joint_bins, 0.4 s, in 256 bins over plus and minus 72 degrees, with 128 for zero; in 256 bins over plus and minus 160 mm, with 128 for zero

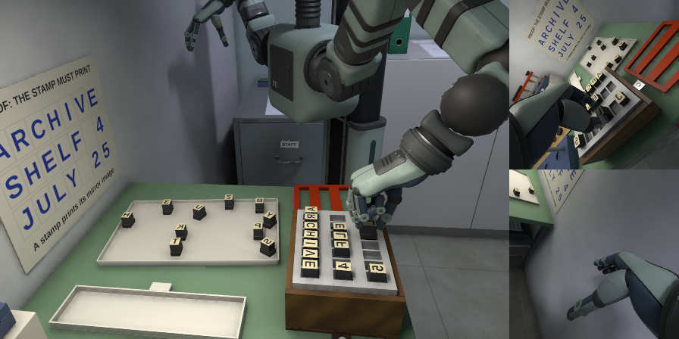R joints 170 41 89 142 80 -41 14, 282 -139 251, 0 0 -100, 100 0 0, 81, tips 13 -10 103, 18 89 104, 3 90 105, -11 90 102. L joints 166 37 -87 94 -71 -42 -65, 251 558 103, 1 1 -100, -87 49 0, 6, tips 14 -27 104, 13 -53 105, 5 -38 53, -9 -35 48. Torso joints 606. Base. Camera 547 906 425, -30 -83 -47, -93 37 -5

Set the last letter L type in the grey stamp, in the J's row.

128 128 128 128 128 128 128 255 128 128 128 128 128 128 128 128 128 128 128 128 127 129 128 128 129 129 127 0 128 128 128 128 128 128 128 128 128 128 128 128 128 128 128 128
